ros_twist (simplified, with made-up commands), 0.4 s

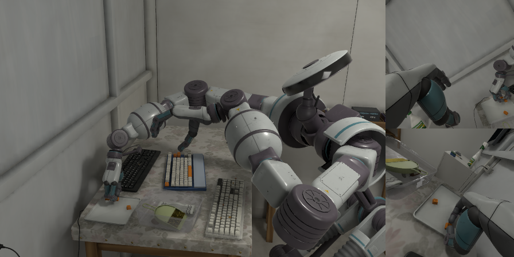R 853 -302 12, 0 0 -100, 44 90 0, 1, tips 24 41 133, 27 70 136, 9 55 89. L 677 -2 384, 49 -19 -85, -80 30 -52, 77, tips 21 -9 153, 30 -107 154, 6 -107 154. Base. Camera 925 1209 873, -25 -91 -34, -97 26 1

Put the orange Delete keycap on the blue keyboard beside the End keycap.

right_twist: {linear: {x: -0.026, y: -0.024, z: 0.054}, angular: {x: -0.02, y: -0.08, z: -0.12}}
right_gripper: {position: 0.000}
right_thumb: {thumb_x: 0.000, thumb_y: 0.004, thumb_z: 0.000}
right_index: {index_x: 0.000, index_y: -0.002, index_z: 0.000}
right_middle: {middle_x: 0.000, middle_y: 0.000, middle_z: -0.012}
left_twist: {linear: {x: 0.000, y: 0.000, z: 0.000}, angular: {x: 0.00, y: 0.00, z: 0.00}}
left_gripper: {position: 0.078}
left_thumb: {thumb_x: 0.000, thumb_y: 0.000, thumb_z: 0.000}
left_index: {index_x: 0.000, index_y: 0.000, index_z: 0.000}
left_middle: {middle_x: 0.000, middle_y: 0.000, middle_z: 0.000}
cmd_vel: {linear: {x: 0.000, y: 0.000}, angular: {z: 0.000}}
